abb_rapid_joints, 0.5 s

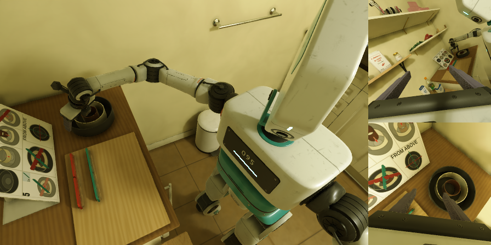R joints 81 68 -68 82 -121 93 67, 537 -578 135, 25 -39 -89, -85 -53 0, 88. L joints 8 58 71 119 -49 90 -33, 286 340 445, 62 -78 -7, -73 -54 -42, 128. Torso joints 379. Base. Camera 474 151 845, -36 -52 -77, -85 53 3
T_ROB_R: MoveAbsJ [80.8,68.1,-68.0,82.2,-121.4,92.6,67.1], vmax, fine, tool0;
T_ROB_R: g_MoveTo 88.2;
T_ROB_L: MoveAbsJ [7.7,58.1,71.0,119.0,-48.7,89.6,-32.7], vmax, fine, tool0;
T_ROB_L: g_MoveTo 128.0;
Set_torso [379.1];
Set_base [0.0,0.0,0.0];

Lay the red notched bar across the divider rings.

T_ROB_R: MoveAbsJ [84.8,44.1,-70.4,66.9,-128.8,106.6,93.0], vmax, fine, tool0;
T_ROB_L: MoveAbsJ [7.7,58.0,71.0,119.0,-48.7,89.6,-32.8], vmax, fine, tool0;
Set_base [-0.3,0.0,0.0];
